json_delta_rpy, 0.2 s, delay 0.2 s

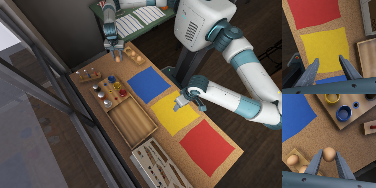R 576 -180 108, -1 0 -100, 80 -60 -1, 43. L 436 379 166, 0 -1 -100, 100 1 0, 66. Base. Camera 767 482 892, -22 -37 -91, -86 52 -1

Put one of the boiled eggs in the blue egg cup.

{"right": {"position": {"x": 29.1, "y": 23.2, "z": 1.7}, "grip": 0.32}, "left": {"position": {"x": 0.0, "y": 0.3, "z": -0.1}}}
